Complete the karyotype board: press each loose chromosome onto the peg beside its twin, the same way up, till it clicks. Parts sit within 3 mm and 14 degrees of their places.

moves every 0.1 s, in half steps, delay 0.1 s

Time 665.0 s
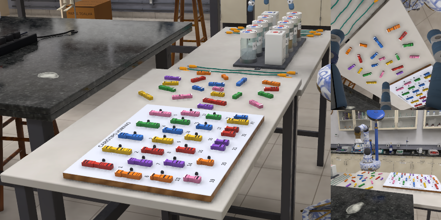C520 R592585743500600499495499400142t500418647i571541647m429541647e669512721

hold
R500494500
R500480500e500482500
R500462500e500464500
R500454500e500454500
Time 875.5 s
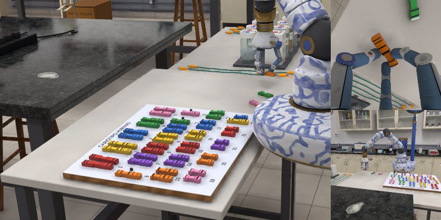C520 R581639722499600501401499516021t500482645i516509645m484509645e568526656

R426500393499494498500
R424500394498496501500
R426498393498496501500e478468427
R425498393498494501500e478472427
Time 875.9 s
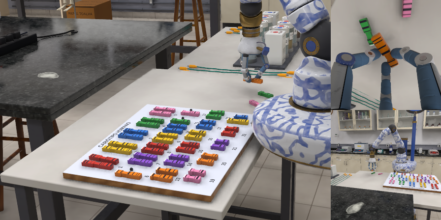C520 R565639699500600501401500513021t500482645i516509645m484509645e563518640

R424500394498494501500
R426500393498494501500
R425500393
R425500393498496501500
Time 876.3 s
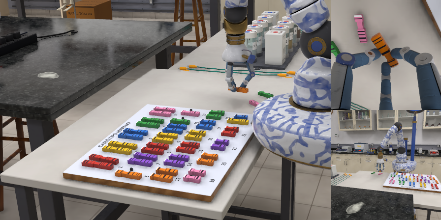C520 R550639677500600501400500509021t500482645i516509645m484509645e561513625

R424500394498494501500
R424498394498494501500
R425498393498494501500
R425500393498494501500e488502436
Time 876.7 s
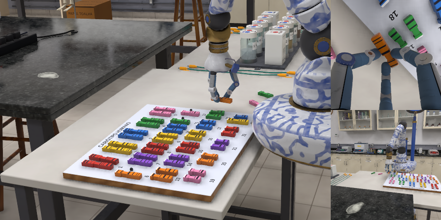C520 R536639657500600500400500506021t500482645i516509645m484509645e560511615

R425500393499494503500
R425500393
R425500393498496501500
R424500394498494501500
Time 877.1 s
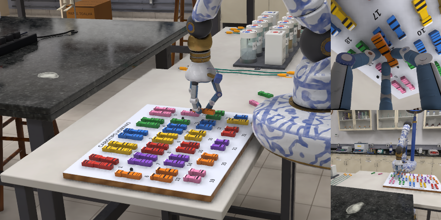C520 R521639634500600500400500502021t500482645i516509645m484509645e557512602

R424500394498494501500
R425498393499494503500
R425500393499494503500e480526439
R425500393
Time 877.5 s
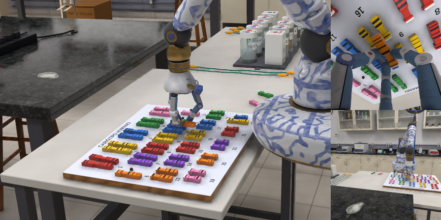C520 R505639612500600500400500498021t500482645i516509645m484509645e553516590

R425500393498494501500
R426500395498494501500
R425502393499494503500
R429504396499496503500
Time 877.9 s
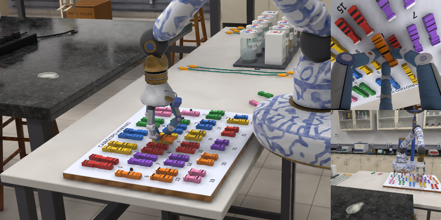C520 R489639590501600500400501494021t500482645i516509645m484509645e549523578

R437506408498496501500
R448512425498496501500
R462516448e480540473
R475518466499498503500
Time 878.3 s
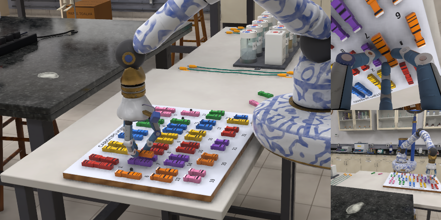C520 R475641569501600500400501491021t500482645i516509645m484509645e542535568

R488512485
hold
R499500503
hold
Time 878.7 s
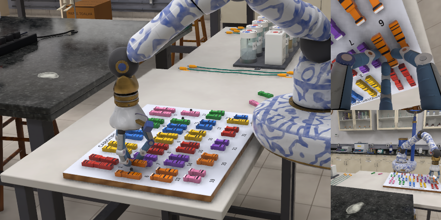C520 R473643565500600500400500490021t500482645i516509645m484509645e541537567

hold
R501506502
R501512504
R501514504
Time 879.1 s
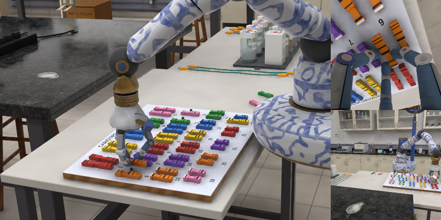C520 R473644566500600500400500490021t500482645i516509645m484509645e541537567

R501512502
R502508499
R500508500
R500508500
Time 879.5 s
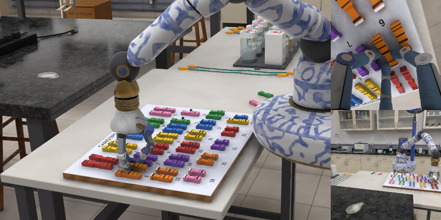C520 R473646566500600500400500490021t500482645i516509645m484509645e540538567

R501506502
R501504502
hold
R500500500
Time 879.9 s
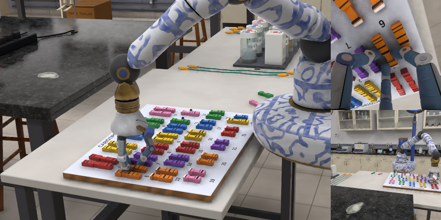C520 R473647566500600500400500490021t500482645i516509645m484509645e539539567

hold
Rt500501500
Rt500499501i499500500m499500500
R501498502t500497501i502501501m497502501
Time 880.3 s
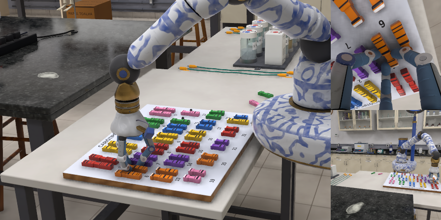C520 R473647566500600500400500490021t500482645i516509645m484509645e539539567

R501496502t500495501i504503501m495503501
R501494502i504503501
R500486500m497502501
R500478500500496500500
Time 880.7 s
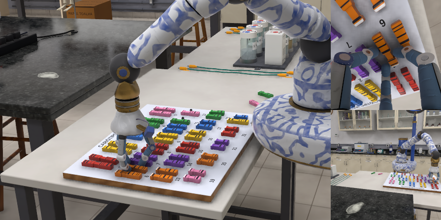C520 R473646566500600500400500490031t500477646i520512647m480512646e540538567

R500476500500484500500i501500500
R500482500500472500500t500503500i498498500m502499500
R499490496502466499500t500508500i493495500m507496500
R497496492502464499500t500512500i490494500m510494500
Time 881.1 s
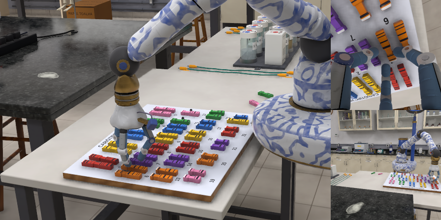C520 R473642566500600500404500474026t500480647i518510647m481511647e541536569

R499502490499464498500t500506500i495497500m506497500
R498506494499464498500t500510495i487493493m513493493
R499506498500464500500t500502500i498499500m502499500
R499508498500466500500t500505498i493496497m506496497
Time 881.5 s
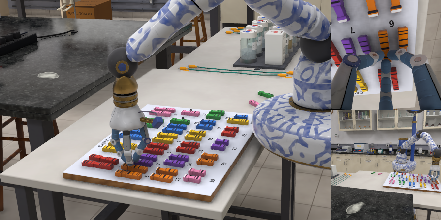C520 R472643565500600500414500449002t500491644i508504644m492505644e539536570

R500510500500478500500t500515491i481489486m519489486
R498514501t500499502i501501502m498501502
R500520500t500498501i501501501m498501501
R502524499m499501501
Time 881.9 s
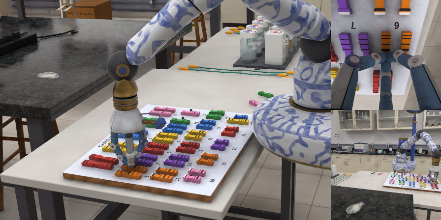C520 R472645565500600500419500441000t500493644i507504645m493504644e538537571

R502530499t500505498i491494495m508495496
R500532500t500512494i483489488m517490489
R500530500t500520488i473483477m526484478
R499526498t500521486i472482474m528483475
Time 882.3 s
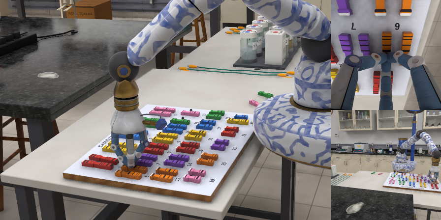C520 R473645565500600500419500441000t500494642i505504644m494504643e538537571

R497512499t500514492i480487483m521488484e501504491
R497494499t500501500i496496496m505497496e506496494
R499472498t500485504i512506503m489506503e513486500
R500454500t500479504i518510503m482510503e517478505
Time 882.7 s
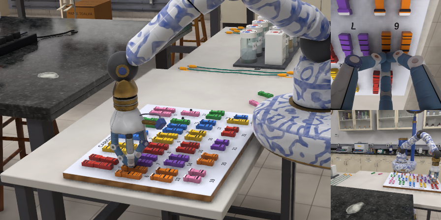C520 R472643565500600500419500441002t500491644i507505644m492504644e539536571

R501464502t500481503i517510503m483510503e511482502
R500486500i511506501
hold
hold
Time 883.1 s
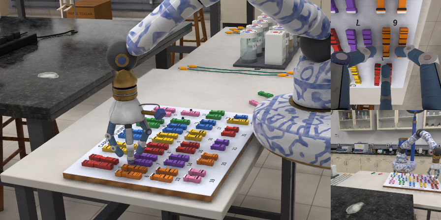C520 R472639565500600500419500441039t500472647i523514647m476513647e541534571

R512500517
R526500537
R546498564
R565498585
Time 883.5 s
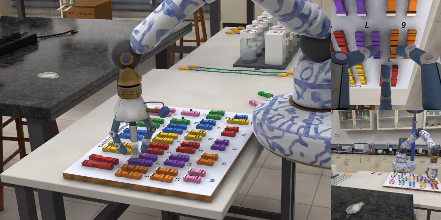C520 R478639572500600500419500441041t500472647i524514646m475514647e543529574

R577498602
R580498610
R582498611e535458549
R582500611
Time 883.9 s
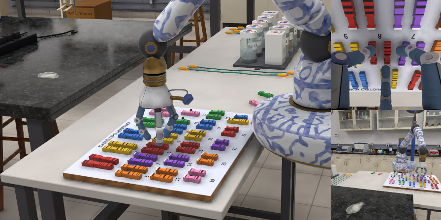C520 R492639591499600500419499441041t500472647i524514646m475514647e549521583

R583500608
R582498611501502497500
R582498611
R582500611
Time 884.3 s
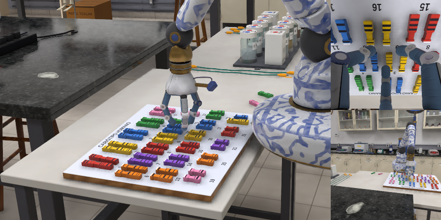C520 R509639613499600500419499442041t500472647i524514646m475514647e556513595

R582500611e525484551
R585500612e524488549
R584500610
R584500610
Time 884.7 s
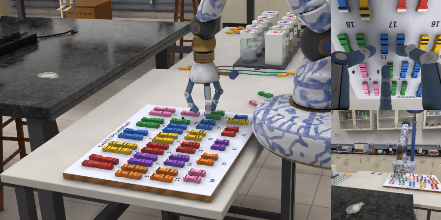C520 R527639636499600499419499442041t500472647i524514646m475514647e562509607

R584500610501500497500
R584500610
R584500610
R585500612e509510556
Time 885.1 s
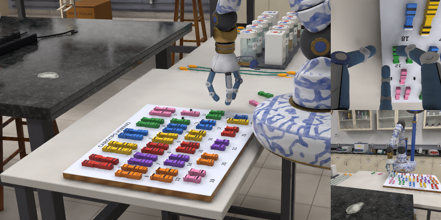C520 R544639659499600499419499441041t500472647i524514646m475514647e567509619

R587500611
R586500609
R588502609
R585504606501500497500
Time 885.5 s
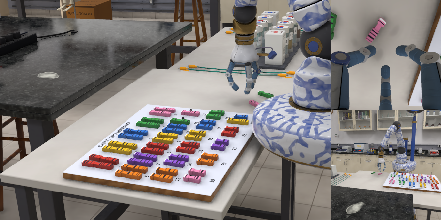C520 R562639681499600499419499441041t500472647i524514646m475514647e570511632

R574510595
R561516576
R544524552
R529526534e498524537
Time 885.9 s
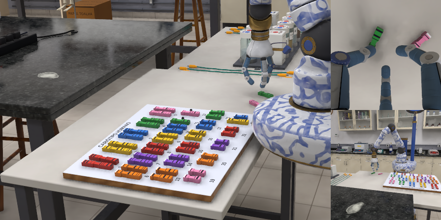C520 R577641699500600499419499441041t500472647i524514646m475514647e574516646

R512518517
hold
R500500500
hold
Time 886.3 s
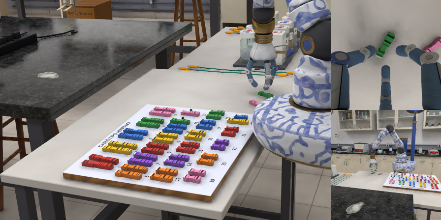C520 R579645702500600500419500441041t500472647i524514646m475514647e574520651

R500502500
R497512499500498500500
R497524499500496500500
R497534499
R499536498t500503500i498499500m503499500
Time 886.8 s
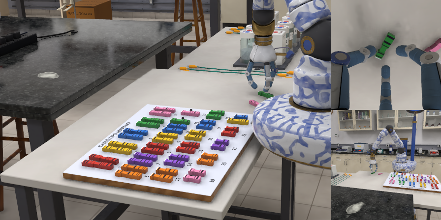C520 R579647702500600500420500440041t500472647i524514646m475514647e573521653

R500526500t500509500i493496500m507496500
R500516500t500507500i495497500m505497500
Rt500504498i495497498m506497498
Rt500502500i499499500m502499500
